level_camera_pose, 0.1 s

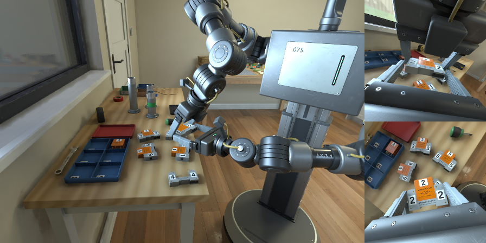R 6 322 630, -36 88 31, 65 0 76, 89. L 28 331 611, -75 6 66, 66 0 75, 102. Camera 445, 1 43 90, 100 -3 0
R502581407464588531565500576089 L507583403425506566566500575102

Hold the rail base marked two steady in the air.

R502580407464588531565500576079 L507583403425506565566501575062
